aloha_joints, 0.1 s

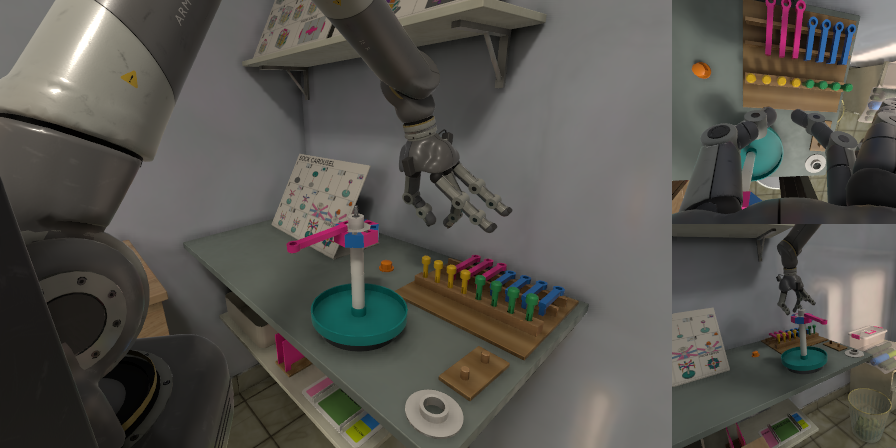R joints 39 28 -7 92 -23 55 89, 485 -476 213, 5 -27 -96, -81 -58 12, 19, tips 0 -22 175, 30 123 158, 0 20 178, -30 122 160. Torso joints 696. Base. Camera -177 -198 444, 94 -9 -33, -11 -99 -4
[0.684, 0.493, -0.116, 1.614, -0.396, 0.954, 1.557, 0.12, 0.000, -0.022, 0.175, 0.030, 0.123, 0.158, 0.000, 0.020, 0.178, -0.030, 0.122, 0.160, 0.696, 0.000, 0.000, 0.000]

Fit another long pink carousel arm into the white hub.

[0.689, 0.612, -0.118, 1.523, -0.364, 0.856, 1.599, 0.12, 0.000, -0.022, 0.175, 0.030, 0.125, 0.157, 0.000, 0.020, 0.178, -0.030, 0.126, 0.155, 0.696, 0.000, 0.000, 0.000]
